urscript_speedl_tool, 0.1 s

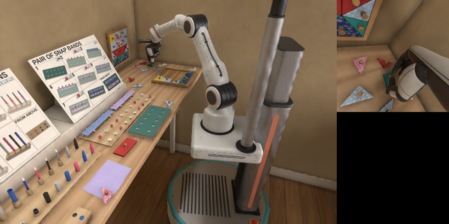R -132 618 1641, -1 100 4, -28 -4 96, 5, tips 24 47 154, 25 86 157, 9 62 105, -14 57 94, -30 56 85. Base. Camera 640, 0 54 84, 100 0 0

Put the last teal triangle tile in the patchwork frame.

speedl(in_tool([0.005, -0.004, 0.037, -0.04, -0.03, 0.11]), a=5)
rq_move(246)
set_thumb([0.000, 0.000, 0.000])
set_index([0.000, 0.000, 0.000])
set_middle([0.000, 0.000, 0.000])
set_ring([0.000, 0.000, 0.000])
set_little([0.000, 0.000, 0.000])
set_base([0.000, 0.000, 0.00])
